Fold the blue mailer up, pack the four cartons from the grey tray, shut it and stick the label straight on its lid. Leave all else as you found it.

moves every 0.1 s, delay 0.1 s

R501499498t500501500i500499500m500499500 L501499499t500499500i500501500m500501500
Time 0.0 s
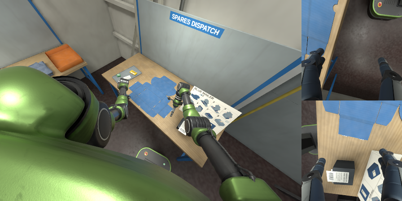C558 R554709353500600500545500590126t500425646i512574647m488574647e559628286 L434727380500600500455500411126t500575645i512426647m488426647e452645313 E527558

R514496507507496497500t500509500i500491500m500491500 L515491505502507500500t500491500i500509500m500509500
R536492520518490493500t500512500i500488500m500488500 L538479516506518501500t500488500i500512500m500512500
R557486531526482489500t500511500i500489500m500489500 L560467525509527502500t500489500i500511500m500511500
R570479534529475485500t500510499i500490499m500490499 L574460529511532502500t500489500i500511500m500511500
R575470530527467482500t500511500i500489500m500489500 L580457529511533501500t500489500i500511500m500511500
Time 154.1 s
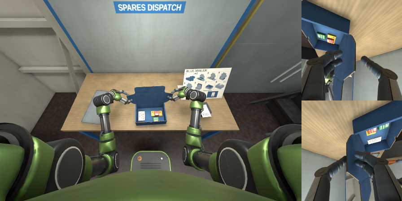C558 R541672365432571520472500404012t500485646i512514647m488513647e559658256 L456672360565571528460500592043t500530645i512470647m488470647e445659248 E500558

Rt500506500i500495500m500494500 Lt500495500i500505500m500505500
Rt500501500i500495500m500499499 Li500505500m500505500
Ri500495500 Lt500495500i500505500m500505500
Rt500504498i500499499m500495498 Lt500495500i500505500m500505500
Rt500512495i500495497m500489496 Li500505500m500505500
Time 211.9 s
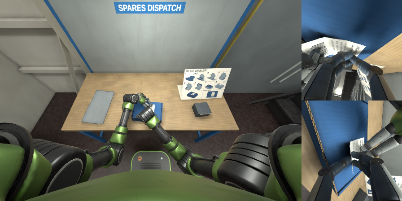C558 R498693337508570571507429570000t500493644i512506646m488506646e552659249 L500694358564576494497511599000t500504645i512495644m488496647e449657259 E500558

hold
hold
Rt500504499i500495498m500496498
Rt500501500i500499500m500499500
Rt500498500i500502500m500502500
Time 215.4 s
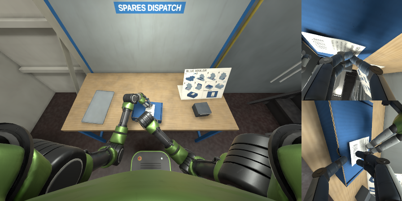C558 R496692329508571570507429570020t500481645i512518647m488518647e555659245 L500694358564576494497511599000t500504645i512495644m488496647e449657259 E500558

R501494503499501502500 L500495498
R502487505499502503500 L496483499
R502481507499504504500 L478477501
R502479509499504504500 L455474503
R503485522499502502500 L437478503
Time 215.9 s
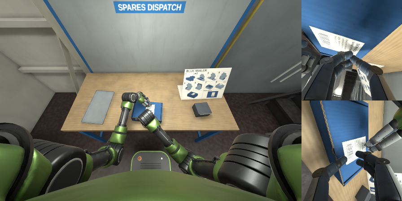C558 R497688330507572569511430571020t500481645i512518647m488518647e554659245 L497690357564577493497511599000t500504645i512494646m488496647e449657258 E500558

R504493538498499500500 L428481503
R505500552497497498500 L425482504499498499500
R506504558497496497500 L424482505496495499500
R507508561498497497500 L423482505490486497500
R507512559 L424481503485476495500
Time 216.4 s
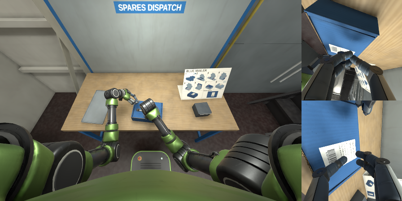C558 R498687347506574567509433573020t500481645i512518647m488518647e548658255 L469683359565576494494513599000t500504645i512494646m488496647e445657260 E500558

R506518545 L429482501479468494500
R504521524 L435482500477463493500
R501518497500500500500 L441484500475460492500
R498510475 L447485501475461493500
R497505460 L462489501482471495500
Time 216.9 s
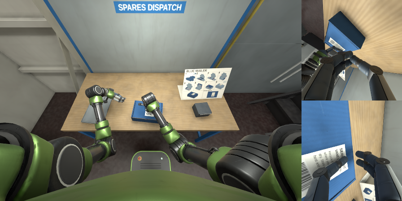C558 R500693359507574567508433574018t500483645i512518647m488518647e543655264 L442676359573568505456542579000t500504645i512494646m488496647e439656265 E500558

R496503454 L479493500489483497500
R496502452t500495502
R498501453 L499499499
R509501459t500494502
R519501471t500494502
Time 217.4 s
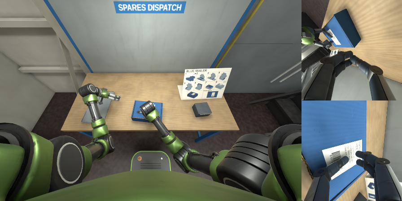C558 R498694343507574567508433574017t500484645i512518647m488518647e548658254 L434674360574566511443553563000t500504645i512494646m488496647e436655268 E500558

R524501501t500493502
R522501532
R517502558t500493502
R508502569t500493502
R485503558t500492502
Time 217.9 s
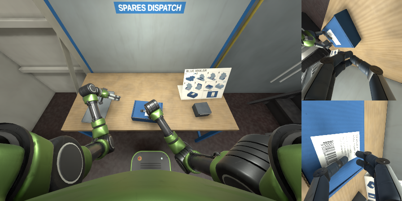C558 R505694350506574567508433574018t500483645i512518647m488518647e550658254 L434674361574567511443553563000t500504645i512494646m488496647e435655269 E500558

R463503536
R457503498t500490503
R464503463
R477503438t500489503
R487503428t500488503
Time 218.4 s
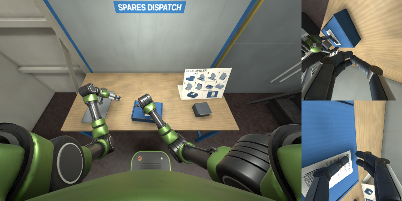C558 R493694355507574567508433574017t500484644i512518647m488518647e542655264 L435674360574567511443553563000t500504645i512494646m488496647e436655267 E500558

R494502444t500488503
R498502466t500488503
hold
hold
Rt500489503
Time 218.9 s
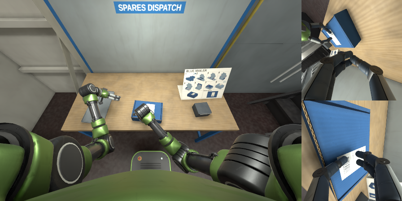C558 R491693339507574567508433574019t500482645i512518647m488518647e547658254 L434674360574567511443553563000t500504645i512494646m488496647e435655268 E500558

hold
hold
hold
R501503497 L502499499
Rt500488502 L502499499
hold
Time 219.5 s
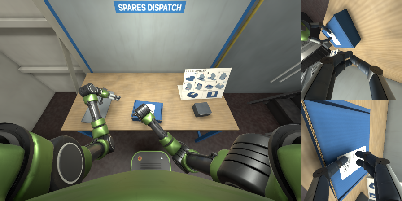C558 R491693339507574567508433574019t500482646i512518647m488518647e547658254 L434674360574567511443553563000t500504645i512494646m488496647e436655268 E500558

hold
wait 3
R503489498500499500500t500482502i500505500m500505500 Lt500499499i500499500m500502499
R509476500500497500500t500472501i500514500m500514500 Lt500508501i500492501m500493501
R529470503503490499500t500468499i500516500m500516500 Lt500522501i500480501m500484500
R551471506505482498500t500476497 Lt500526501i500477501m500471500
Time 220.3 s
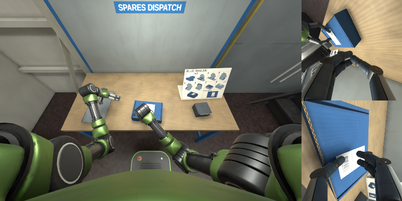C558 R491691339506574567507433574036t500469647i512522647m488522647e547658253 L435674360574567511443553563000t500505645i512493646m488495647e436655268 E500558

R569476507507476497500t500501499 Lt500524500i500478500m500475500
R578478507508473497500t500512500
R580480508509471497500t500515501
R581480508510471497500
R580481509510471497500
